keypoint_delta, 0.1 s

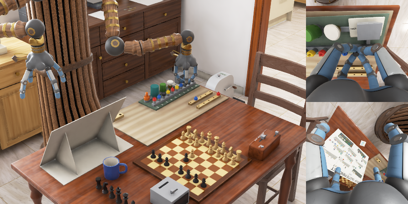R -509 953 1826, 0 100 0, 70 0 72, 195, tips 0 -110 179, 109 0 179, 0 109 179, -109 0 179. L 186 1219 2403, -1 100 0, 0 0 100, 15, tips 0 13 175, 15 5 175, -4 -21 176, -17 0 175. Base. Camera 2042, 0 49 87, 100 1 0

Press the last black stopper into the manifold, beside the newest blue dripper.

R500500500500500500500500500t500500500i500500500m500500500r500500500 L500505500500501485500501514t501493496i489497494m501517491r513500493
